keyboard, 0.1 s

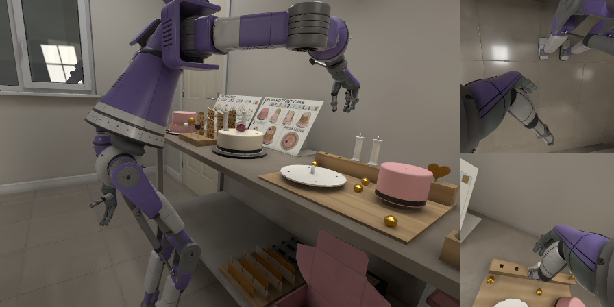R 406 32 910, -2 100 0, 95 1 32, 38, tips 15 20 125, 24 73 125, 6 73 125, -10 40 66. L -541 545 980, -22 40 -89, -25 -91 -35, 96, tips 15 12 123, 21 -106 124, 4 -106 125, -13 -107 122. Base. Camera 1079, 1 24 97, 100 -6 0

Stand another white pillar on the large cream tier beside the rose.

R> d17 f10 s11 e3 x1
